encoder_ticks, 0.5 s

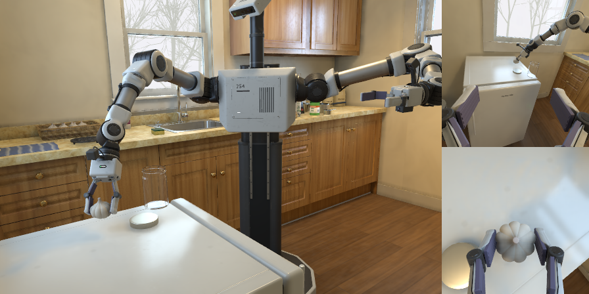R joints 111 14 66 37 -15 122, 785 -353 911, 56 10 -82, 18 -98 0, 53. L joints 162 72 104 25 -54 71, 517 366 1166, 39 -92 -7, -91 -40 10, 96. Torso joints 683. Camera 1520 119 1234, -96 -19 -20, -19 98 -3
3310,2206,2802,2467,1881,3437,53,3889,2869,3228,2327,1432,2857,96,683

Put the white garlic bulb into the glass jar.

3508,2237,3029,2325,1829,3395,49,3889,2868,3228,2328,1432,2857,96,683
